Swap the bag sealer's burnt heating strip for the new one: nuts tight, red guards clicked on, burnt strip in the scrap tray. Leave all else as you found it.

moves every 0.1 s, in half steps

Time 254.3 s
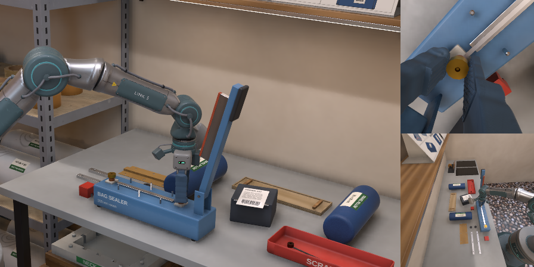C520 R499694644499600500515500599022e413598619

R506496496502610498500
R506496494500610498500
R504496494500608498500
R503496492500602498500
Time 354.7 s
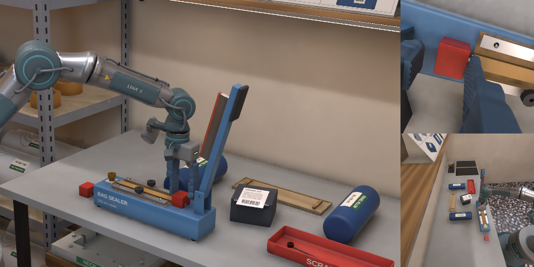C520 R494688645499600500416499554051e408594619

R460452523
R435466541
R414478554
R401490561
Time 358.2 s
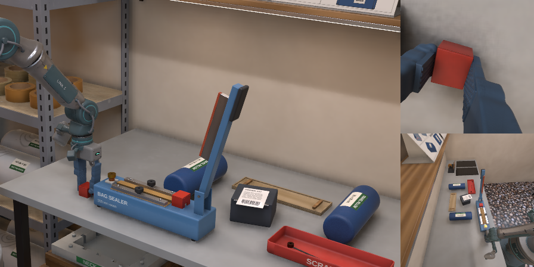C520 R422711689500600500416500554034e377582637

R498490500
R498480500
R500460498
R502440496
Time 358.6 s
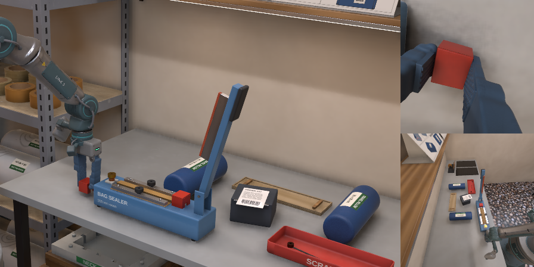C520 R422706689500600500416500554034e375581635

R509418491
R521408485
R540410473502500500500
R557424462
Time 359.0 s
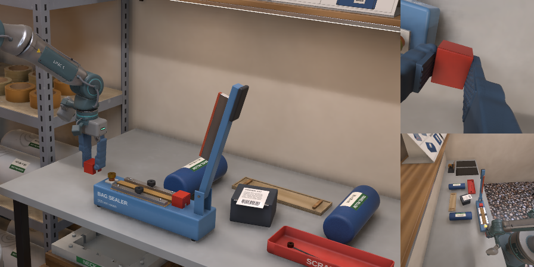C520 R428688686500600501416499554034e371577627

R567450455
R567476455498498498500
R553498466
R532508476500500498500
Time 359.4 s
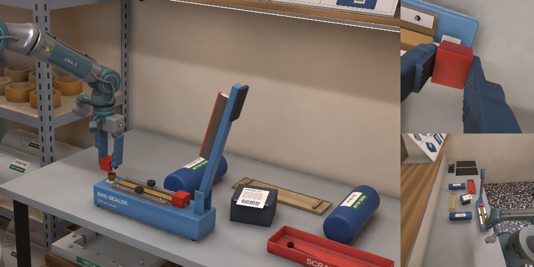C520 R441685678499600501416499554034e374577624

R515506487
hold
hold
hold
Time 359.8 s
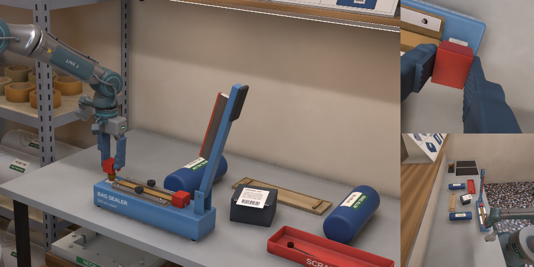C520 R442685677500600502416499554034e375577623

R498504500
R498512500
R496520500
R496522500500500498500
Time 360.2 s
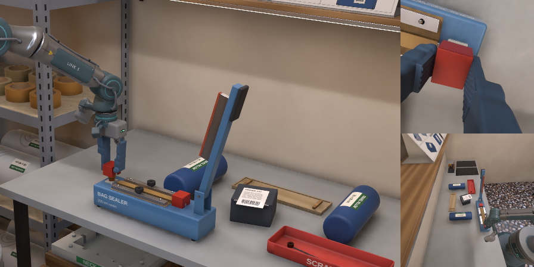C520 R442688677500600502416499554034e376578624

R496524498
R498522498
R498514498
R498506500
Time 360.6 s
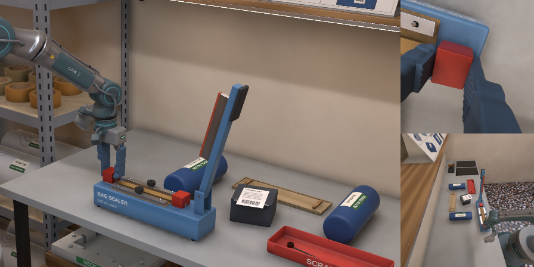C520 R442693677501600501416500554034e378579625

R498502500
hold
hold
hold
R498504500
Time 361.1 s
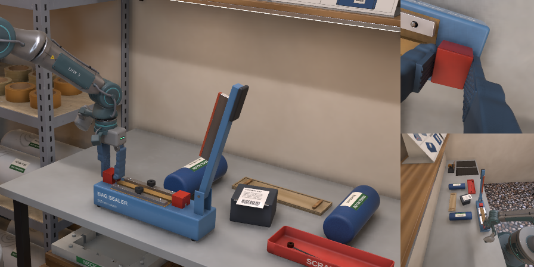C520 R442693677501600501416500554034e378579626

R498510498
R498512500
R498514500
R498516500
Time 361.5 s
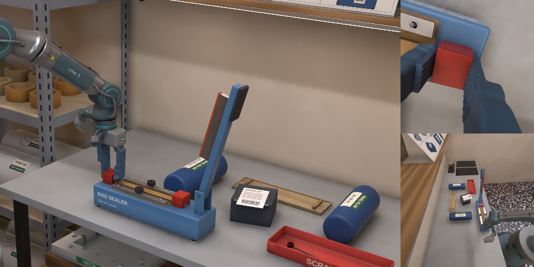C520 R442694677501600501416500554034e378579626

R498514500
hold
hold
R498504500
R498494500
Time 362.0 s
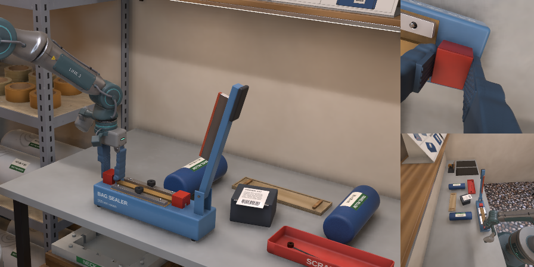C520 R442694677500600501416500554034e379579626

R496492500
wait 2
R496496500
R498498500502500498510
R498498500502500498503
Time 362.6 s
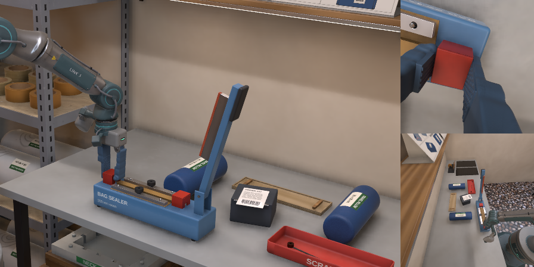C520 R442694677500600501416500554038e378579626

hold
hold
hold
hold
hold
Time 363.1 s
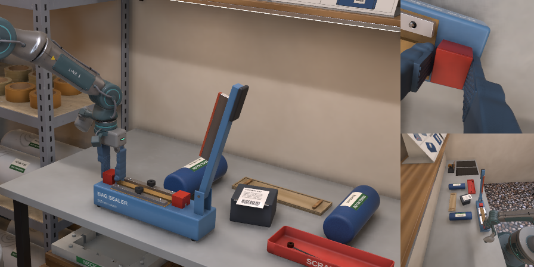C520 R442694677501600501416500554038e378579626

R496472500500500500507
R494446500500500500534
R492426497
R488420493
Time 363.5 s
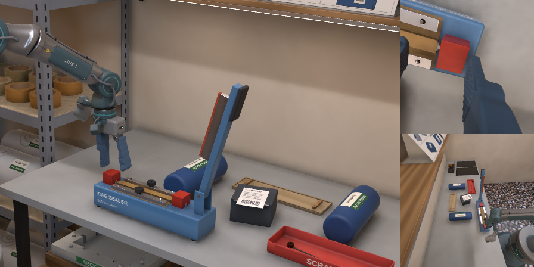C520 R441683677501600502416500554072e375577623

R472408478
R453402460
R432422443
R423456434
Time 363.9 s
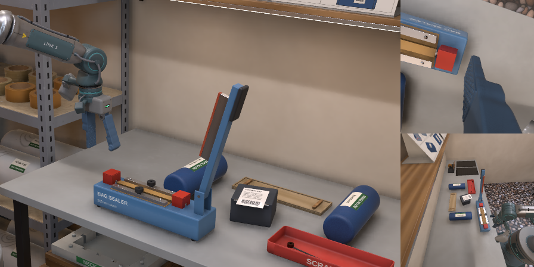C520 R431666668501600502416500554072e361572613

R434488443
R453504460
R475508480
hold
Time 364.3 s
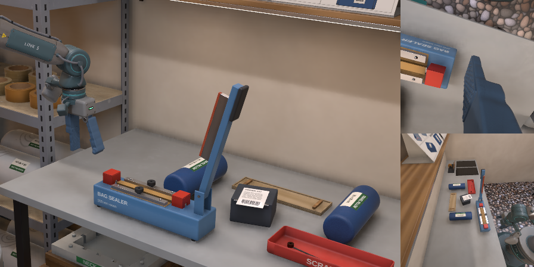C520 R423667661501600502416500554072e352570605

hold
hold
hold
hold
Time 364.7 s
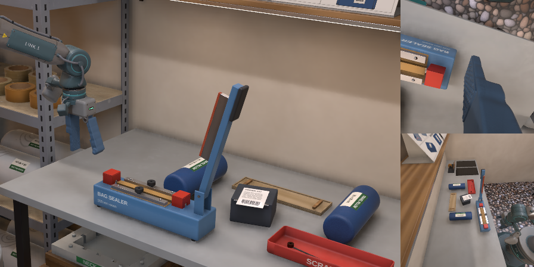C520 R423667661501600502416500554072e352570605

hold
hold
hold
hold
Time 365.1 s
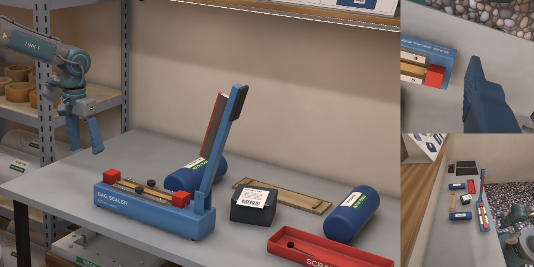C520 R423667661501600501416500554072e352570605

done
